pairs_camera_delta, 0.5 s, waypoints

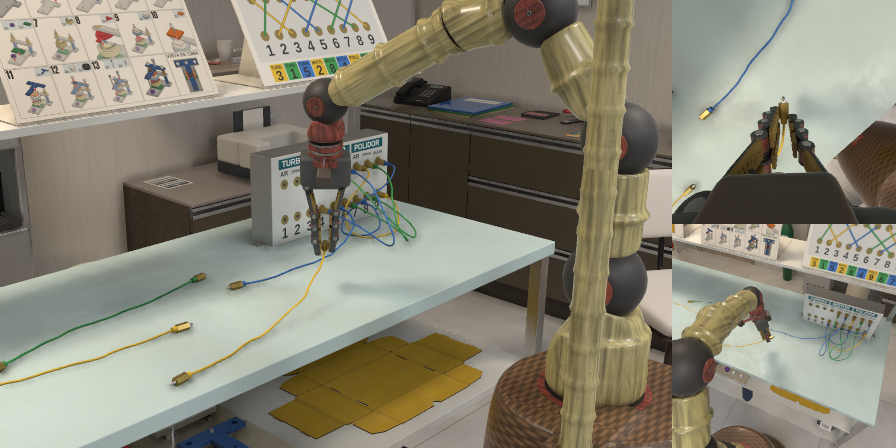R -21 33 1703, -1 90 43, 100 0 2, 13. Base. Camera 1467, 0 -95 -30

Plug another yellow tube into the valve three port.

position x=+30 y=-76 z=+185 rotation rx=+2.5 ry=-28.3 rz=-8.4 grip=-13 | base forward=+0 left=+0 turn_left=+0.0
